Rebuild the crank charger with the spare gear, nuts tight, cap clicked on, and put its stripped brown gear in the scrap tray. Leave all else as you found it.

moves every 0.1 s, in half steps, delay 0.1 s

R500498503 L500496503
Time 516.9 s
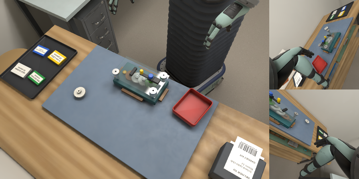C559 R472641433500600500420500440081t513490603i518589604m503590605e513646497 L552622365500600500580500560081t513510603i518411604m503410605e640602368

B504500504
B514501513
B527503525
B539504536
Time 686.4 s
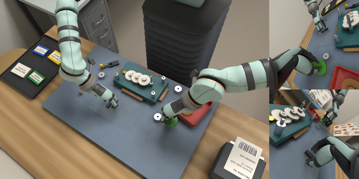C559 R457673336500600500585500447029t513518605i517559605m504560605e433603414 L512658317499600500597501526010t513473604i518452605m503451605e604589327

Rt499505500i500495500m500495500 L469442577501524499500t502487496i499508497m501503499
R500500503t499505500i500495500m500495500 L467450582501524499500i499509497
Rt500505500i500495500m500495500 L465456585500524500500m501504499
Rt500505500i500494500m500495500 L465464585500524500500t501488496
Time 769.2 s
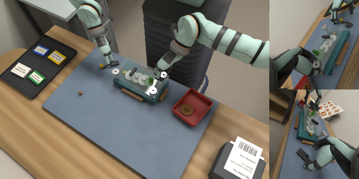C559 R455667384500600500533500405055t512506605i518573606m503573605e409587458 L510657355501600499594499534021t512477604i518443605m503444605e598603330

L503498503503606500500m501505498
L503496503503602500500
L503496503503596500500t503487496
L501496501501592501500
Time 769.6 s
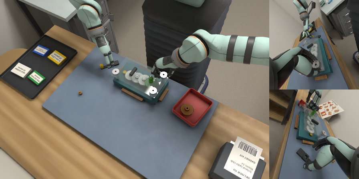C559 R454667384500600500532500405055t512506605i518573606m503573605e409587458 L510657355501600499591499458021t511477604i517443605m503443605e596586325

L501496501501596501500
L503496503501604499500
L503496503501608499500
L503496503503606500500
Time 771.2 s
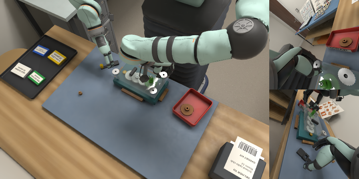C559 R454667384500600500533500405055t512506605i518573606m503573605e409587458 L510657355500600501407500463021t514478604i518444605m503445604e552588331

Lt500494499i500503499m500501500
L504496501499498501500t501500500i500499500m500499500
L504496501499464501500t501501500
L503496500500420500500t500501500i499498500m500498500
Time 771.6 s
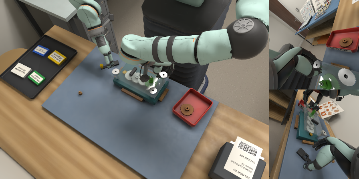C559 R454667384500600500533500405055t512506605i518573606m503573605e409587458 L510657355500600500412500452024t513480605i518443605m503444605e554588330

L504498498500398500500t500501500i499497500m500497500
L504498498500394500500t500502500i500497500m500497500e571506479
L503498500501394501500t501502499i500498500
L503498500501392501500
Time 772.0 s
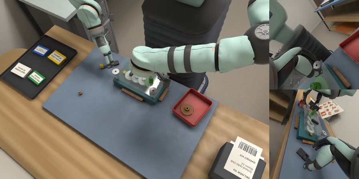C559 R454667384500600500533500405055t512506605i518573606m503573605e409587458 L510657355500600500472500404029t513482604i518440605m503441605e568589326

L503496500501392501500t500501500m500498500e590498488
L503496500501392501500t499500500
L503498500500392503500
L503498500499392501500
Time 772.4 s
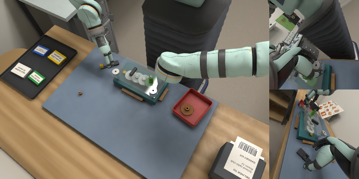C559 R455667384500600500533500405055t512506605i518573606m503573605e409587458 L510657355501600499542499409031t513483604i517439605m503440605e587587324

L501498501499398501500
L502496504500406503500e537488504
L502496507503410503500
L502496504502406504500
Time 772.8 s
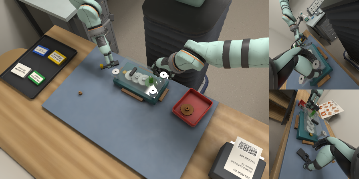C559 R454667384500600500533500405055t512506605i518573606m503573605e409587458 L511657355502600500596498471031t513483604i517439605m503440605e596586325

L500496503500400503500m500499500
L499494501497396503500
L499496499497392503500
L499496499497392503500
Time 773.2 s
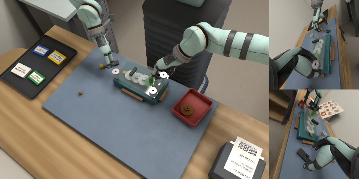C559 R455667384500600500533500405055t512506605i518573606m503573605e409587458 L511657355501600501588499547031t513483604i518439605m503439605e596603329

L499496501497392500500
L500496503497396500500e418580538
L500496503496408499500
L499496501496444499500
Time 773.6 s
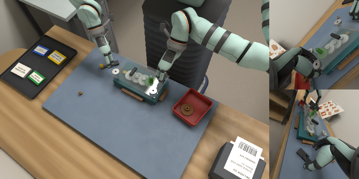C559 R454667384500600500533500405055t512506605i518573606m503573605e409587458 L511657355500600502530498595031t513483604i517439605m503439605e581620337

L499496501
hold
L503498500499500501500
hold
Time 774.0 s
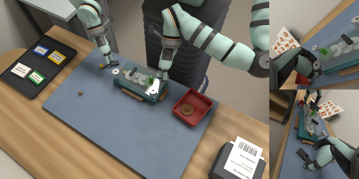C559 R455667384500600500533500405055t512506605i518573606m503573605e409587458 L510657355500600500523500597031t513483604i517439605m503439605e578622338

L501496501
hold
Lt500496500i500505500m500504500
hold
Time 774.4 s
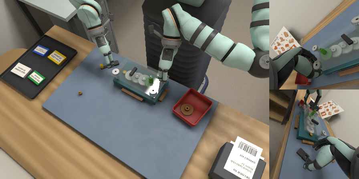C559 R454667384500600500533500405055t512506605i518573606m503573605e409587458 L510657355500600500523500597030t513482604i517440605m503439605e578622338

Li500505500
Lt500497501i501500500m500504501
Lt500502501m500504501
Lt500502500m500504500
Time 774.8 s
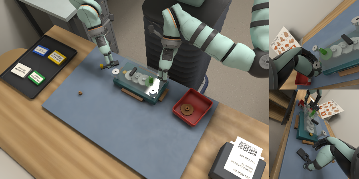C559 R454667384500600500533500405055t512506605i518573606m503573605e409587458 L510656355500600500523500597025t513480605i518442606m503444606e578622338

L503498503500524500500t500499500i500502500m500501500e521492492
L503498503500562500500t500492498i499505499m500502499
L503498503500588500500t501486497i499509498m500504498
L503496503500602500500t501482495i499512496m500506497
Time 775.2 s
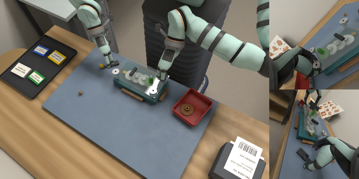C559 R455667384500600500533500405055t512506605i518573606m503573605e409587458 L510657355501600500567500575021t513478604i518443605m503445605e587615334

L503496503501606501500
L503496503501608501500t500485496m501506498
L503496503503608500500e533408476
L503498503503608500500m501507498
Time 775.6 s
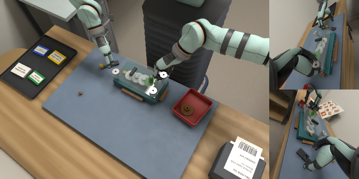C559 R455667384500600500533500405055t512506605i518573606m503573605e409587458 L510657355501600499600499501021t512477604i518443605m503444605e599597328

L503496503504604501500e471400476
L503496500503594500500
L501496499500584500500t504485496i499510498e460472490
L503496500500590500500
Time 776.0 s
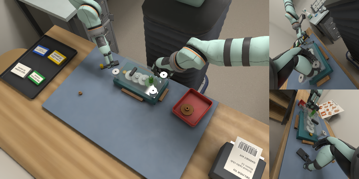C559 R454667384500600500533500405055t512506605i518573606m503573605e409587458 L510657355500600498576499435021t513477604i518443605m503445605e592582324

L503496503503602500500
L503496503504606498500
L503496503501606499500
L502496504500608500500
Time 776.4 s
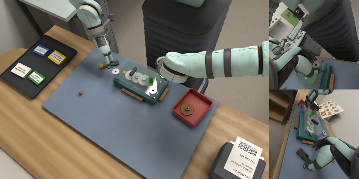C559 R454667384500600500533500405055t512506605i518573606m503573605e409587458 L510657355500600500505500400021t513477604i517443605m503445606e579588324

L502496504500606500500e407498512
L503496503499606499500
L503496503497606500500
L503496503497606500500
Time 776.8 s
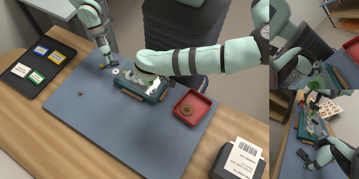C559 R454667384500600500533500405055t512506605i518573606m503573605e409587458 L510657355499600501438500421021t514478605i517444605m503446605e560588327

L504496501497604500500t499483495i500510497m500505498
L504496501499568499500
L504496501497526497500
L504496501
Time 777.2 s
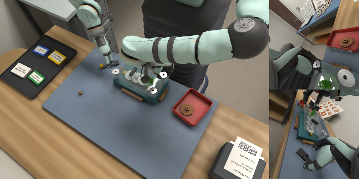C559 R454667384500600500533500405055t512506605i518573606m503573605e409587458 L510657355500600501407501463021t514478605i518444605m503446605e552587331

hold
Lt500486496i500508498m501504498
Lt500494498i500503499m500502499
L503496503499496501500t500501500i500499500m500499500
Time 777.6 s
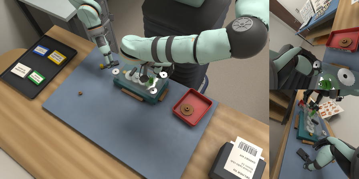C559 R454667384500600500533500405055t512506605i518573606m503573605e409587458 L510657355501600500407501463021t513478605i518444605m503446605e551587331

L504496501499462501500t500501500
L504496501499420501500t500501500i500498500m500498500
L503498500500400500500t500501500i500498500m500497500
L504500498501394501500t500504500i500496500m500494500e571502479
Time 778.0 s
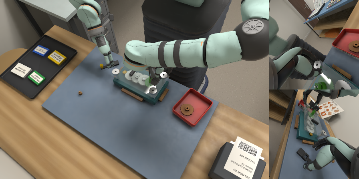C559 R454667384500600500533500405055t512506605i518573606m503573605e409587458 L510657355500600500436500423026t513481605i518442606m503444605e559588328

L506498500501392501500
L503498500500392500500t500502500
L503498500500392500500m501499500
L503498500500394503500t500499500
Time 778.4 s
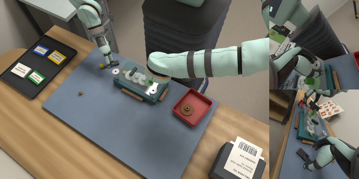C559 R455667384500600500533500405055t512506605i518573606m503573605e409587458 L510657355501600499514499401032t513484605i518439606m503439605e577588324

L503498500500392503500e579482497
L503498500499392501500
L503498503500402503500
L502496504502412504500e533484503
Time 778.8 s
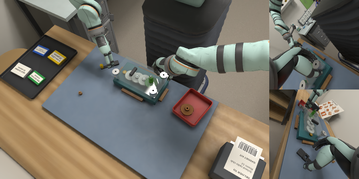C559 R455667384500600500533500405055t512506605i518573606m503573605e409587458 L510657354501600499580498440032t513483605i518439606m504439605e591581324

L502496507501416501500
L502496507501412501500
L500496503500404503500
L500496500497398503500
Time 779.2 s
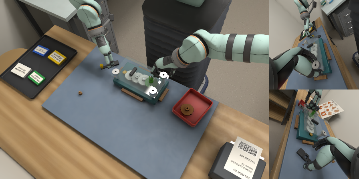C559 R455667384500600500533500405055t512506605i518573606m503573605e409587458 L510657355502600501600498504032t513483605i518439606m504439605e598591326

L500496500497394503500
L499496501497392503500
L499496501496392502500
L500496503497394500500
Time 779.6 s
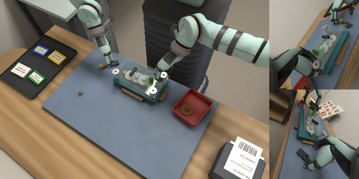C559 R455667384500600500533500405055t512506605i518573606m503573605e409587458 L511657355500600502557499582032t513483605i518439606m504439605e589610331

L500496503497400500500e418568538
L499496501496438499500
L499496501496480499500
hold
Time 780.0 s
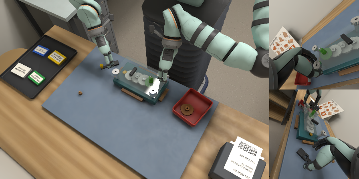C559 R454667384500600500533500405055t512506605i518573606m503573605e409587458 L510657355500600501523499597032t513483605i518439606m504439605e578618336

hold
hold
hold
Lt500494500i499506500m500505500
hold
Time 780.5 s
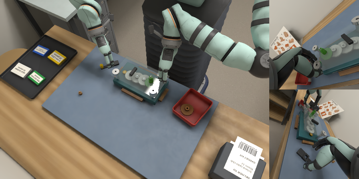C559 R454667384500600500533500405055t512506605i518573606m503573605e409587458 L510657355500600500523500597030t513482605i518439606m504440605e577618336

Lt500494500i500506500m500505500
Lt500499500i500502500m500506500
Lt500498499i500503499m500501499
L503498503500506500500t500492498i500506498m500502499
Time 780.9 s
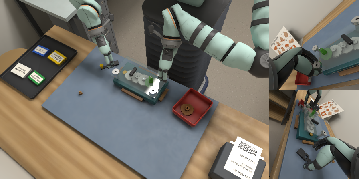C559 R454667384500600500533500405055t512506605i518573606m503573605e409587458 L510657355500600500523500597024t513480605i518443606m504444606e577618336

L503500503500542500500t501486496i499510497m500503498e536480485
L503498503500582500500t501484495i499511497m500505498
L503496503501602501500t501483495i499512496
L503496503501608501500i500513496m500505498
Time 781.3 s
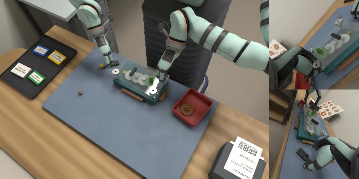C559 R454667384500600500533500405055t512506605i518573606m503573605e409587458 L510657355501600500568499573021t513477604i517443605m503444605e589610331

L501496501501608501500
L503498503501608501500e543414480
L503496506501606501500
L503496506503600500500
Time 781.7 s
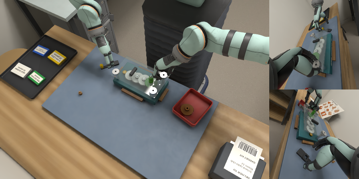C559 R454667384500600500532500405055t512506605i518573606m503573605e409587458 L510657355501600499600499500021t512477604i518443605m503444605e598591326

L503496503503592500500
L503496500501582501500e459446489
L501496499500580500500e473506497
L501496501501590499500
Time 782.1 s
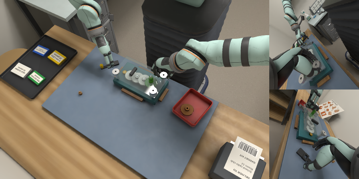C559 R454667384500600500533500405055t512506605i518573606m503573605e409587458 L510657354501600499579499439021t512477604i518443605m503444605e591582324

L503496503503602500500
L503496503503606500500
L502496504500606500500
L502496504500608500500
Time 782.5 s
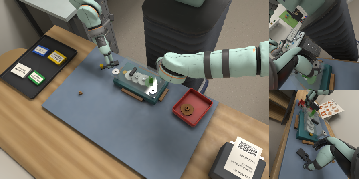C559 R454667384500600500533500405055t512506605i518573606m503573605e409587458 L510657354500600500511500401021t512477604i518443605m503444605e578588324

L503496503500606500500
L503496503499606499500e410492517
L503496503497606500500
L503496503497606500500
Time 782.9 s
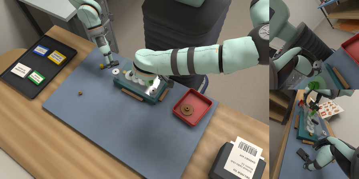C559 R454667384500600500533500405055t512506605i518573606m503573605e409587458 L510657355499600501428500431021t513478604i518444605m503445605e559588328

L504496501499600499500
L504496501499560499500
L504496501497520500500
hold
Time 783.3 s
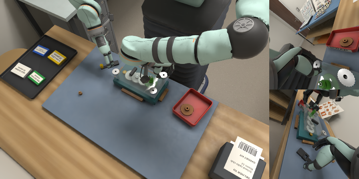C559 R454667384500600500533500405055t512506605i518573606m503573605e409587458 L510657355500600501407500463021t513478604i518444605m503445605e552587331

hold
Lt501487497i499509498m500503499
L504496501499492499500t500496499i500503499m500501500
L504496501499454499500t500501500i500499500m500499500
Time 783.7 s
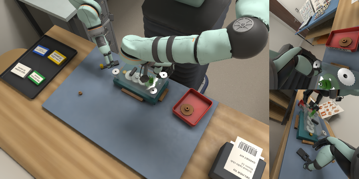C559 R454667384500600500533500405055t512506605i518573606m503573605e409587458 L510657355500600500408500461022t513479605i518444605m503445605e552587331

L504496501499414501500t500501500
L504498501500398503500t501501500i500498500m500498500
L504498498501394501500t501502500i500497500m500497500e571504479
L504498498501392501500t501503500i500497500m500496500
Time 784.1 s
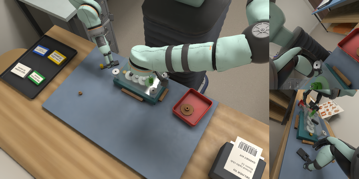C559 R454667384500600500533500405055t512506605i518573606m503573605e409587458 L510657355500600499467499406027t513481605i518441605m503443605e564588326

L501498501500392500500
L501498501501392501500t500501500m500497500
L504498501501392501500i500499500e588490494
L504498501501392501500
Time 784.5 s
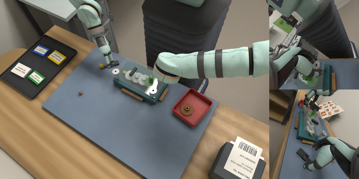C559 R455667384500600500533500405055t512506605i518573606m503573605e409587458 L510657355501600499537499407031t513483605i518439605m503440605e583587324

L503498500499394501500
L501496501499402501500
L502494504502414504500e534490505
L502496507502416504500
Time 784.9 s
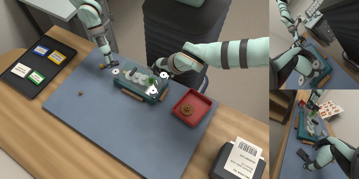C559 R454667384500600500533500405055t512506605i518573606m503573605e409587458 L511657355501600500593499464032t513483605i518439605m503439605e593582324

L502498504500410503500
L500498503499402501500
L500496500499396501500
L499494499497392503500
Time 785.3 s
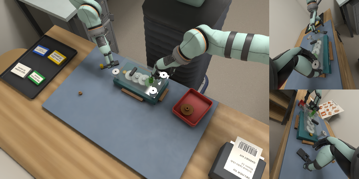C559 R455667384500600500533500405055t512506605i518573606m503573605e409587458 L511657355501600501592498538032t513483605i518439605m503439605e597598328

L499496501497392503500
L500496503496394502500
L500496503496398499500e419578534
L500496503497408500500
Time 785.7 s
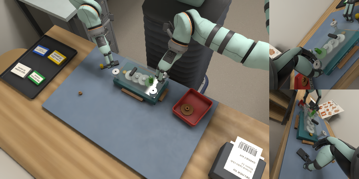C559 R454667384500600500533500405055t512506605i518573606m503573605e409587458 L511657355500600502538499593032t513483605i518439605m503439605e584615334

L500496503497444500500
hold
L501498501
L501498501497500500500
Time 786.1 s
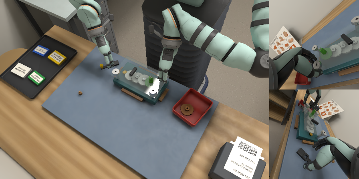C559 R454667384500600500533500405055t512506605i518573606m503573605e409587458 L510657355500600501523500597032t513483605i518439605m503439605e578620337

hold
hold
Lt499497500i500502500m500501501
Lt499494500i500505500m500504501
hold
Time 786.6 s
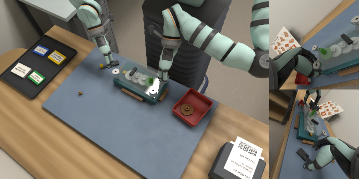C559 R454667384500600500533500405055t512506605i518573606m503573605e409587458 L510657355500600500523500597026t513480605i518441605m503441606e578620337

Lt500495500i500505500m500506500
Lt500500499i499500500m500506500
L503498500500506500500m500506500
L504498501501538499500t500495499i499504499m500502499
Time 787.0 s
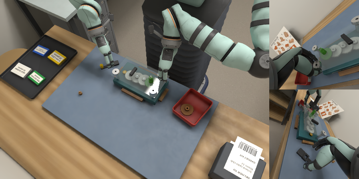C559 R454667384500600500533500405055t512506605i518573606m503573605e409587458 L510657355500600500528500596024t513480604i517441606m503445606e578620337

L503498503501574499500t501488498i500508498m501502498
L503496503501596501500t501485497i500511498m501503498e574430462
L503496503500604503500t501485496i500511497m501504498
L501496501500608503500t501484496i499512497m500506498
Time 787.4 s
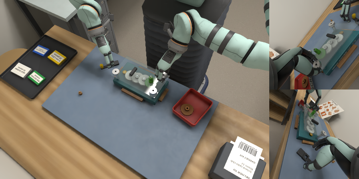C559 R455667384500600500533500405055t512506605i518573606m503573605e409587458 L510657355501600500579500561021t513477604i518443606m503445606e592608331

L503498503501610501500t501484495
L503498503503610500500e520406478
L502498504503608500500i500512496
L503496503503598500500e455400477
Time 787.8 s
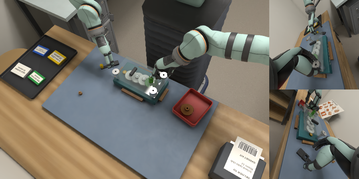C559 R455667384500600500533500405055t512506605i518573606m503573605e409587458 L510657355501600500596499473020t511476604i518443605m502444606e597588326

L501496499501584501500e454432485
L501496499500578500500e470502497
L501496501500590500500
L503496503501604501500
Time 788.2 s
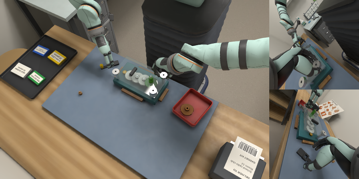C559 R454667384500600500532500405055t512506605i518573606m503573605e409587458 L510657354501600499567499426020t512476604i519443605m503445606e589584324

L502496504503608500500
L502496504501606499500
L502496504500606500500
L502496504500608500500e408498513
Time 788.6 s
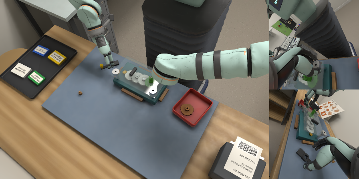C559 R454667384500600500533500405055t512506605i518573606m503573605e409587458 L510657354499600501481501402020t512477604i518444605m503445606e573589325

L504496504499606499500
L504496504497606500500
L503496503497606500500
L503496503497600500500
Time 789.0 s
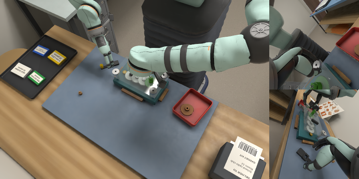C559 R454667384500600500533500405055t512506605i518573606m503573605e409587458 L510657355499600501416500446020t513478604i519444605m503446605e556588329

L503496503499562499500
hold
L504496501497504500500
L504496501497500500500
